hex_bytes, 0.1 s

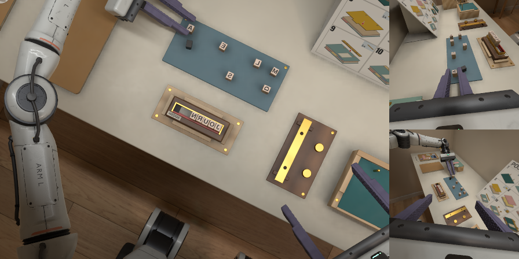R 221 1051 -19, -42 59 69, 86 1 51, 128. L -16 1258 326, 70 62 -35, -45 0 -89, 20. Base. Camera 1303, 0 100 8, 100 0 0

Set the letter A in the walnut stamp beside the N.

8008008008008008000007F17FF817800800800D78800800800
